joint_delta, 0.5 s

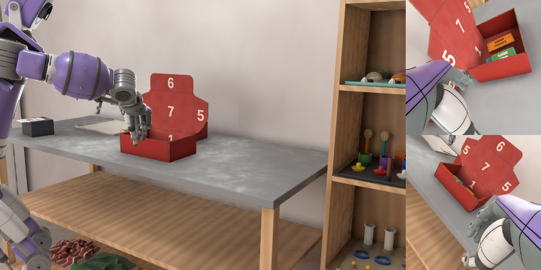R joints 75 96 -64 97 139 -56 -77, 404 -401 153, 9 15 -99, 52 84 17, 24, tips 15 27 124, 24 67 125, 6 66 125, -10 41 66. L joints 57 75 -37 137 61 -63 29, 406 207 143, -1 -1 -100, -88 48 0, 96, tips 15 12 123, 24 -106 124, 6 -107 125, -10 -40 66. Torso joints 440. Base. Camera 167 -1618 433, 34 92 -21, 94 -34 1

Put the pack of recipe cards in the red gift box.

R500500501500498500501499t500500500m500500500r500500501 L450601533336515600540500t500500500i500500500m500500500r500500500 B500500500
